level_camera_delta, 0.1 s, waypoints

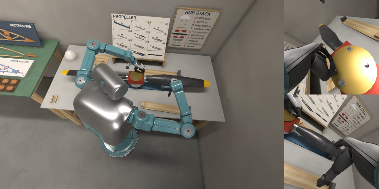R 267 906 549, 0 100 0, 31 0 95, 96, tips 15 -22 118, 21 115 118, 4 117 120. L 21 1030 792, 0 100 0, -100 0 6, 1, tips 17 -34 106, 19 -57 108, 7 -45 63. Base. Camera 1199, 4 88 47, 100 -4 0

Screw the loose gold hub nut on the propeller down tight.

R500500500501500500500t500500500 L501500498500559500499t501493496i501508496m500500500 B500500500
